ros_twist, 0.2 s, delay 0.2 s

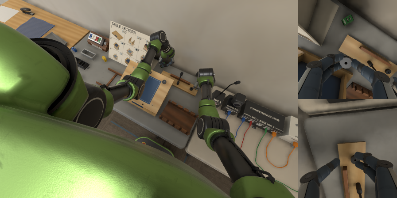R 696 -41 812, 0 0 -100, -100 0 0, 32, tips 0 -25 145, 12 24 146, -12 25 146. L 682 230 898, 0 0 -100, 41 -91 0, 16, tips 0 16 144, 12 -16 146, -12 -18 146. Base. Camera 88 31 1652, 35 20 -91, 50 -87 0

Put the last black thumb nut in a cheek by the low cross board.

right_twist: {linear: {x: -0.033, y: 0.038, z: -0.018}, angular: {x: 0.00, y: 0.00, z: 0.00}}
right_gripper: {position: 0.033}
right_thumb: {thumb_x: 0.000, thumb_y: 0.000, thumb_z: 0.000}
right_index: {index_x: 0.000, index_y: 0.000, index_z: 0.000}
right_middle: {middle_x: 0.000, middle_y: 0.000, middle_z: 0.000}
left_twist: {linear: {x: 0.000, y: 0.000, z: 0.000}, angular: {x: 0.00, y: 0.00, z: 0.00}}
left_gripper: {position: 0.001}
left_thumb: {thumb_x: 0.000, thumb_y: 0.000, thumb_z: 0.000}
left_index: {index_x: 0.000, index_y: 0.000, index_z: 0.000}
left_middle: {middle_x: 0.000, middle_y: 0.000, middle_z: 0.000}
cmd_vel: {linear: {x: 0.000, y: 0.000}, angular: {z: 0.00}}
